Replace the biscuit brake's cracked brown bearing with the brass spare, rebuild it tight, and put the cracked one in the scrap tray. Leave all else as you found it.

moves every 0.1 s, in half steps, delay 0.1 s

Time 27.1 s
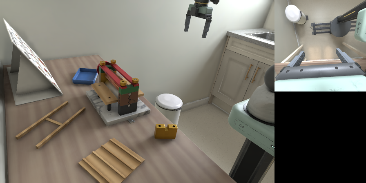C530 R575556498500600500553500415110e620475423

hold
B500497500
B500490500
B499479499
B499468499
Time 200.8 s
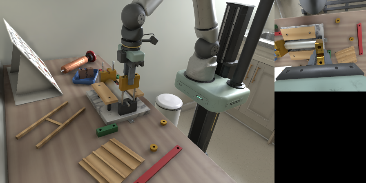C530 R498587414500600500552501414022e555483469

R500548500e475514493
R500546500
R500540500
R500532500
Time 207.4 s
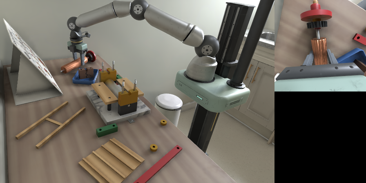C530 R421621528504600506587500451044e505535513

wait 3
R500486500
R500466498500498500500
R503432494
R508406487500496502500
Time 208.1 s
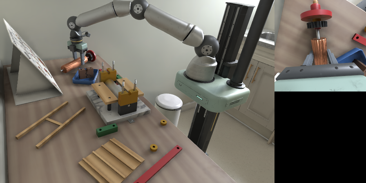C530 R421619528504600506588499452044e505534513

R519392473500490500500
R529396460500486500500
R540410447498482500500
R546424436498478498500
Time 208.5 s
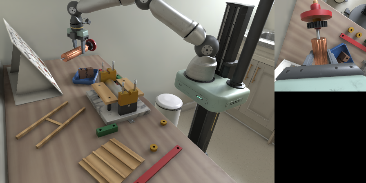C530 R425598522503600506591500458044e512520510

R551436427498474498500
R555444422498472500500
R558454418498472500500
R560462418498472498500
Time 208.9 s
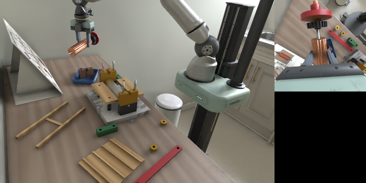C530 R436585507502600504597499476044e523503505

R561470413498470498500
R561474413498470500500
R561480413498470500500
R561484413498470498500
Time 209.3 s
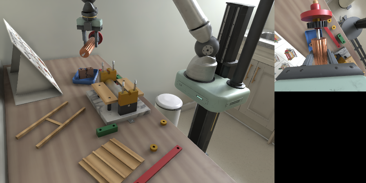C530 R449579488501600503600499499044e534492499

R563488413498470498500
R561490413498470500500
R562494415498470500500
R562496415498472500500e528484484
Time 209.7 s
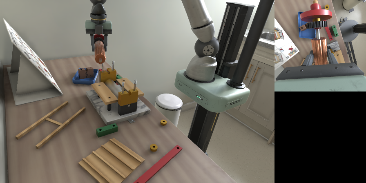C530 R463578469501600502597499523044e543486494

R562498415498472500500
R558500420498472500500
R546502436498478500500
R533500455500484500500
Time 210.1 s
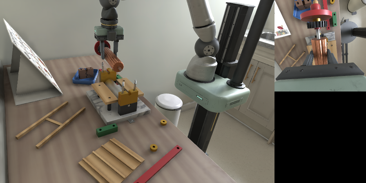C530 R477579450500600500590500544044e549483490

R519496473500490500500
R510496485500494500500
hold
R502494500
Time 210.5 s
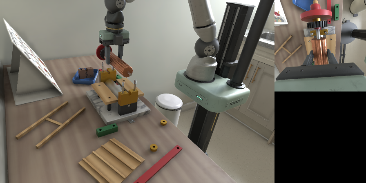C530 R481580443500600500586500551044e550482488

hold
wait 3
R502494502
hold
hold
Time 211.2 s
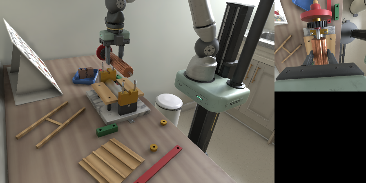C530 R482580443500600500586500552044e550482488

R500494500
hold
R500496500
R500506500
R500518500
R500532500
R500542502
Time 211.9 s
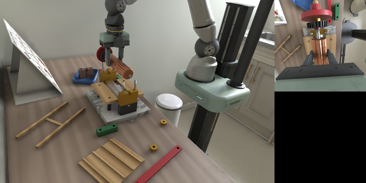C530 R482582443500600500586500551044e549483488

R500548502
R502548500
R502540498
R500530500
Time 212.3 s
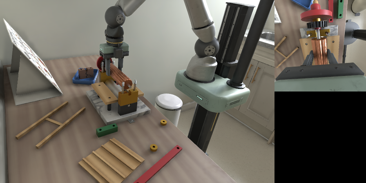C530 R482594443500600500586500551044e544486487

R500520502
R500508502
R500498500500500502500
hold
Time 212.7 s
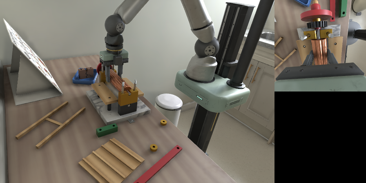C530 R482600443500600500586500551044e540488486

R502496500
hold
R502502500500500500518
hold
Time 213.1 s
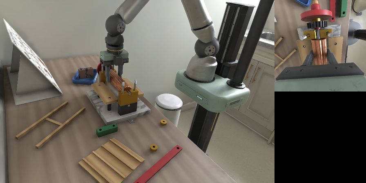C530 R482600443500600500586500551047e541488486

hold
R500500500
R500498500
R500486500
R500468500
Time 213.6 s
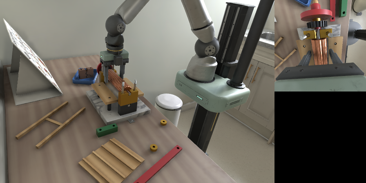C530 R482600443500600500586500551062e541488486

R500448502
R501436506500504500500
R501428526500524500500
R502428548500548500532
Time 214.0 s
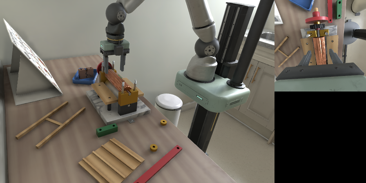C530 R482588444499600500588501548062e546484487

R505448572500568498500
R507476588500582498500
R506500594500588500500
R506518594500588500500
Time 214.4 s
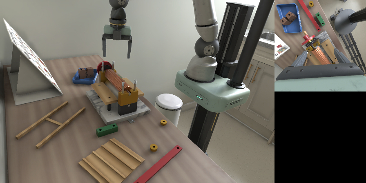C530 R483579461500600500600500495094e557479490

R506538592500586500500
R505554588500584498500
R506570576502574498500
R504582564502560500500
